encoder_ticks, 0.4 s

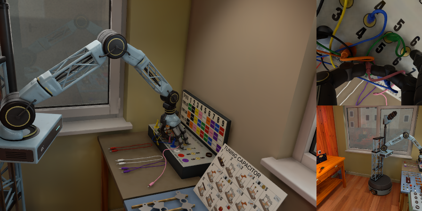R joints -25 50 6 85 -9 39 69, 765 370 857, 11 3 -99, 83 -56 7, 6, tips 0 -18 157, 30 94 176, 0 12 158, -30 95 176. Torso joints 501. Base. Camera 608 -1118 1631, 4 93 -35, 100 -2 8
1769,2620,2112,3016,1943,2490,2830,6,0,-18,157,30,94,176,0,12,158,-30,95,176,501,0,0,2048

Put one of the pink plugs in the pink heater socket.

1772,2596,2110,3033,1945,2497,2827,33,0,-32,160,30,123,159,0,31,160,-30,123,160,501,0,0,2048
